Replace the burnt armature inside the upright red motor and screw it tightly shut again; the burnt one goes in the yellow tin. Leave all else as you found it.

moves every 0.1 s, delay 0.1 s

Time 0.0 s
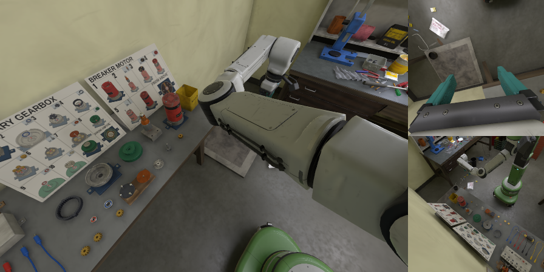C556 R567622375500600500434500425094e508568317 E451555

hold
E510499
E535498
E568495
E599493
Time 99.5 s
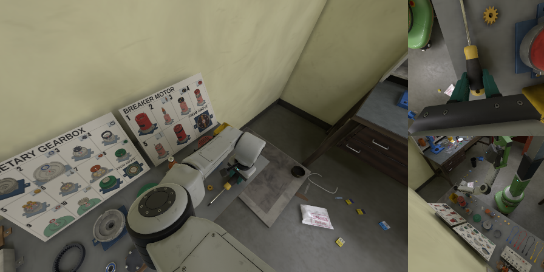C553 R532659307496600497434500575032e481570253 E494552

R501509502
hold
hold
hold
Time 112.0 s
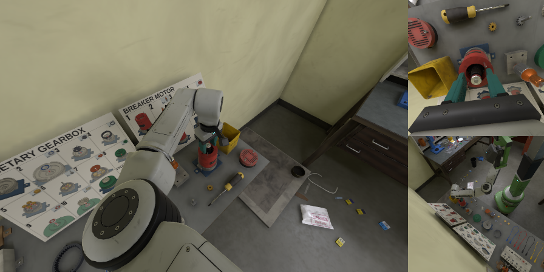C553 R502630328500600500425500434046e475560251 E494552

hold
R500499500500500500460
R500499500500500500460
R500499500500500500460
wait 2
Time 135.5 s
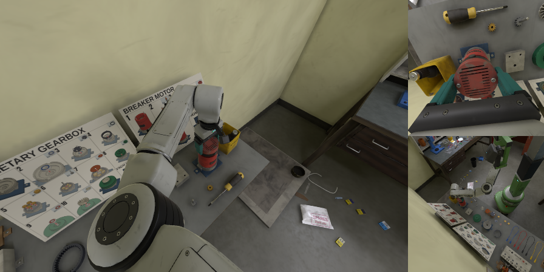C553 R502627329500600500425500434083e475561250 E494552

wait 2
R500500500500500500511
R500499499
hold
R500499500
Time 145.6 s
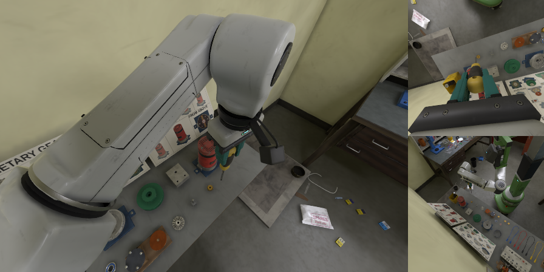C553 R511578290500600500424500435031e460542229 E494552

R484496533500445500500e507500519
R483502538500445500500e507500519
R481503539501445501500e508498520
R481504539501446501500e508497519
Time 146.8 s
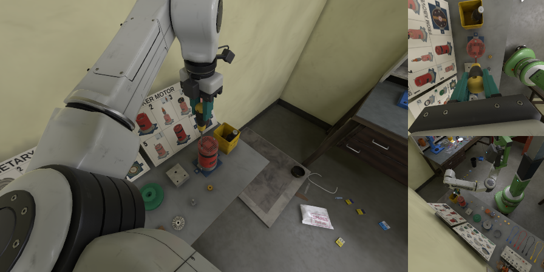C553 R496578323500600500578500438031e468540248 E494552

R500499500
R500500500
R500506500
R500513500499504500500e499501498
R500510499499523500500e499501498
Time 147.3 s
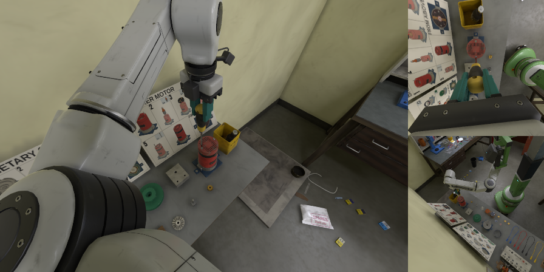C553 R496579323500600500578500437031e468540248 E494552

R500503499500545500500
R500502499500556500500
R500502499500559500500
R500502499500559500500
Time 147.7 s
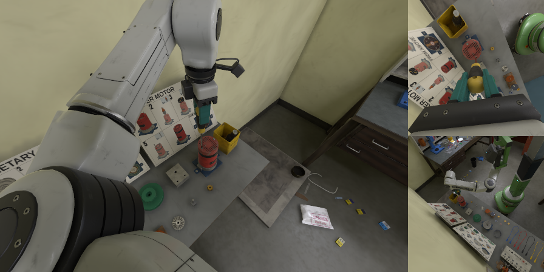C553 R496580323500600500525500403031e467540247 E494552

R500502499500559500500
R499502499500560500500
R499502499500561500500
R499502499500561500500
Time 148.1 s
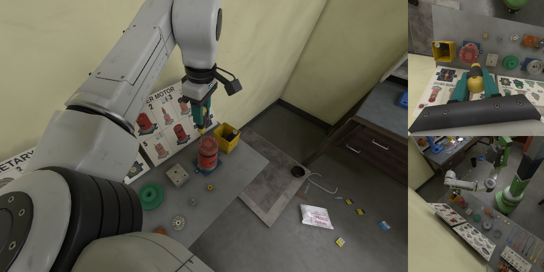C553 R495581323500600500434500425031e467539247 E494552

R499502500500560500500
R499502500500560500500
R499502500500559500500e501507500
R499502500500559500500
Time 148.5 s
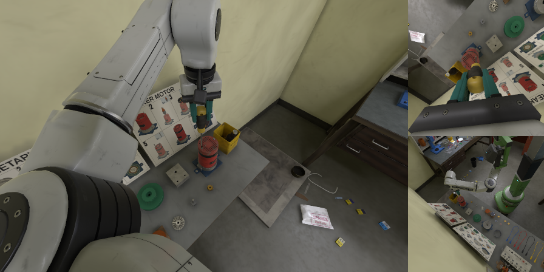C553 R495581323500600500400500502031e467540247 E494552

R500502500500559500500
R500502500500560500500
R500502500500561500500
R500502501499561500500
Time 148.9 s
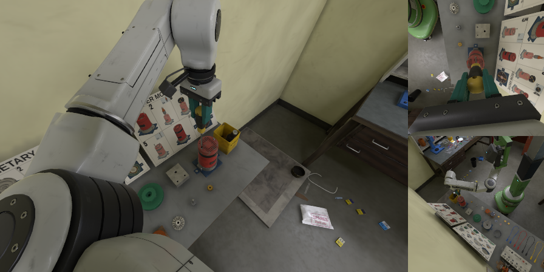C553 R495581323500600501437499577031e467540247 E494552

R500503501499560500500
R500503500500559500500
R500503500500559500500e501505501
R500503500499559500500
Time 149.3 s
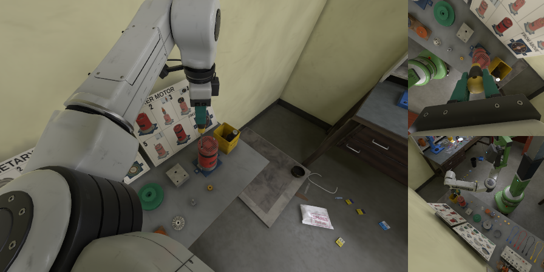C553 R495581323500600501507499600031e467539247 E494552

R501503500499559500500
R501503499500560500500
R501503499500561500500
R501501500499556500500
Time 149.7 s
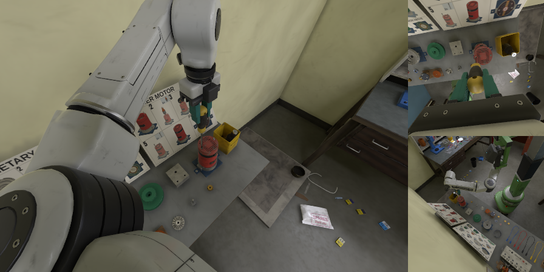C553 R495581324500600501580500560031e467540248 E494552

R500496500499535500500e502502503
R500491499500507500500e502503503
R499490499500475500500e501500502
R500493500500451500500
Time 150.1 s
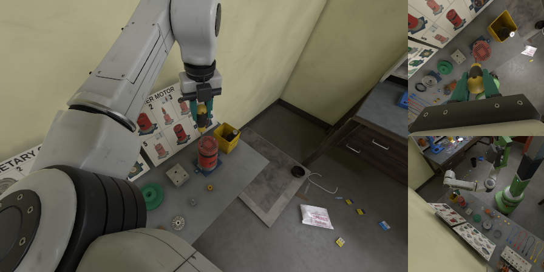C553 R495578323500600500593500537031e468540248 E494552

R500497500500442500500e500500500
R499499499500442501500
R499499499500442501500e500500500
R500499499500442500500e499497499
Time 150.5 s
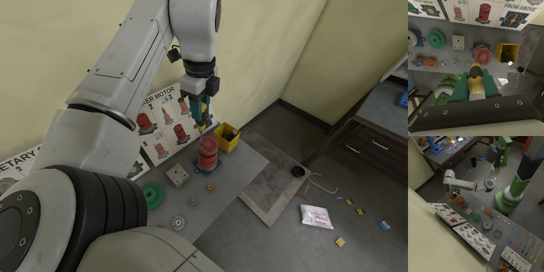C553 R495577323500600500543500590031e468540248 E494552

R500499499500441500500
R499499499500441500500e499499498
R500500499500441500500e499499498
R500499499500440500500
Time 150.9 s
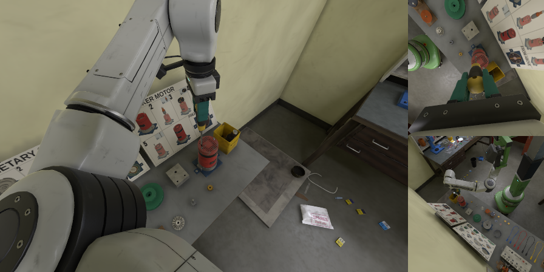C553 R495577323500600500450500587031e468540248 E494552

R501500499500440500500e500500500
R501500499500441500500
R501499499500441500500e500501500
R501500499500441500500
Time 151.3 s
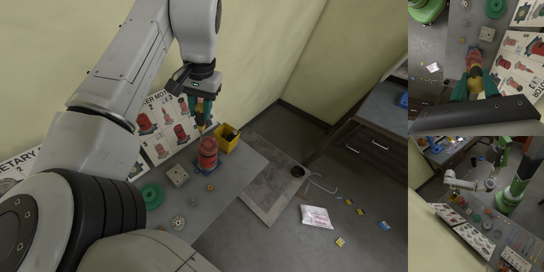C553 R495578323500600500402500518031e468541248 E494552

R501499500500442500500e500499500
R501499500500442500500e499495499
R501499499500441500500e499496499
R501500500500441500500
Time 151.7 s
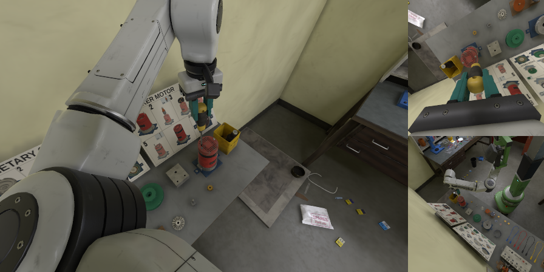C553 R495578322500600500422500438031e468540248 E494552

R501500500500441500500e500500500
R501500501500440500500e500497501
R500499500500440500500e499497499
R501499501501441500500e500500500
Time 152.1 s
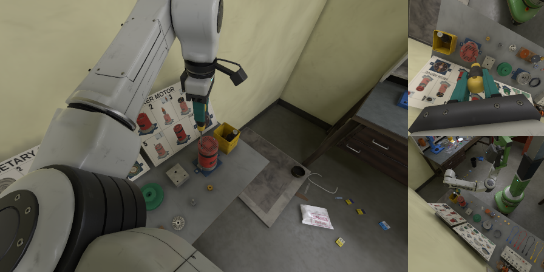C553 R496577323500600500486499401031e468540248 E494552

R500499500501450500500
R500499500500472500500
R500500500500491500500
hold
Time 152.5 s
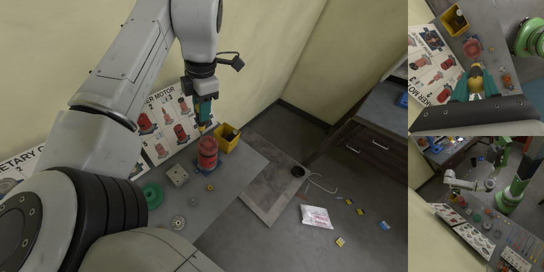C553 R496578323500600500542500409031e468541248 E494552

R500499500500500500500
R500500500e499496499
R501504500e499496499
R501507500e499497499
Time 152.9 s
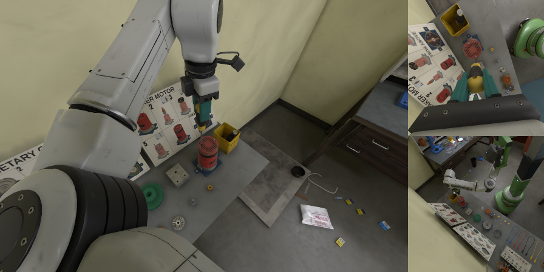C553 R496578323500600500542500409031e468540248 E494552

R501509500
R500507499500509500500
R500504499500532500500
R500503499500551500500
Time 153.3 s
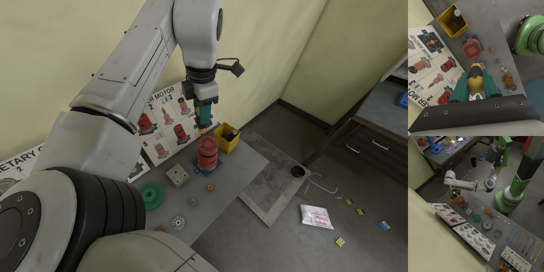C553 R496581323500600500524500403031e468540248 E494552

R499502499500559500500
R499502499500560500500
R499502499500559500500
R499502500500559500500
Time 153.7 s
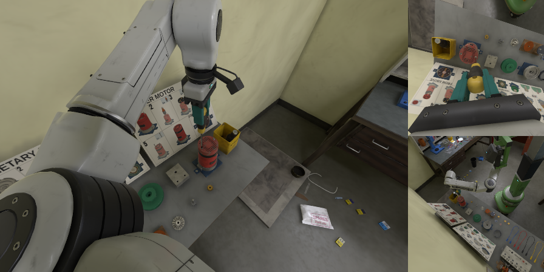C553 R496581323500600500451500413031e467540247 E494552

R499503500500559500500
R499503500500559500500
R499503500500560500500
R499503500500561500500
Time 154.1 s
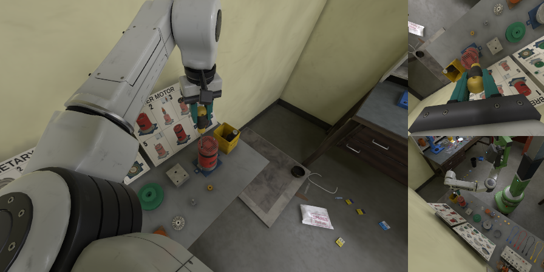C553 R495581323500600500400500490031e467539247 E494552

R499503500500561500500e501505501
R500503500500560500500
R500503501500559500500
R500503501500559500500
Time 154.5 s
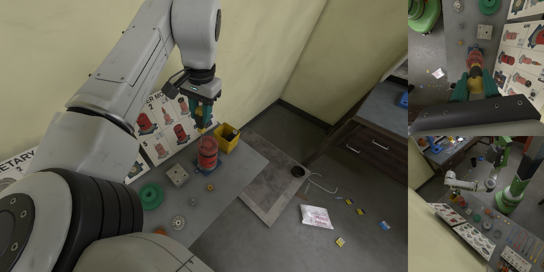C553 R495581323500600500428500570031e467540247 E494552

R500503501500559499500
R500503500500559500500
R501503500500560500500
R501503500500561500500
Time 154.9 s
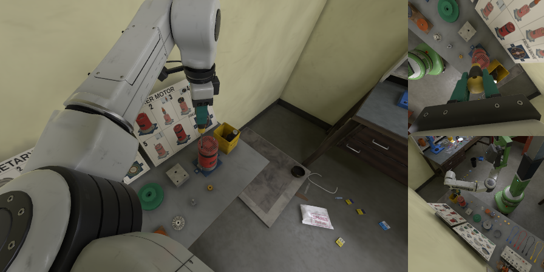C553 R495581323500600501506500600031e467539247 E494552

R500503500499561500500e502507502
R501503500499560500500
R501503500499560500500
R501503499499561500500
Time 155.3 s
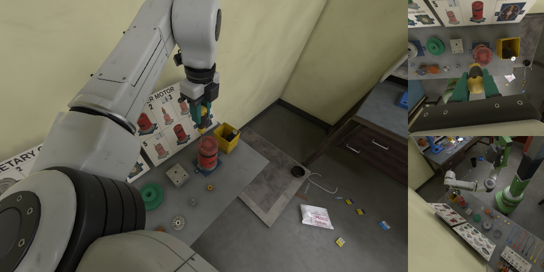C553 R495581324500600500580500560031e468540248 E494552

R500499499500546500500
R500493499500522500500e501501502
R500490500499491500500e502502503
R500492500499463500500e502498504
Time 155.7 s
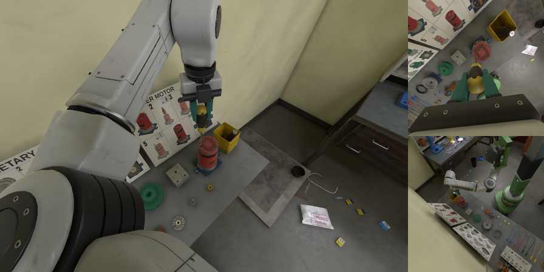C553 R495578323500600500596500530031e468540248 E494552

R499495500500446500500e500498500
R499497499500441501500e500502499
R500499499500440500500e500501500
R500500499500441500500
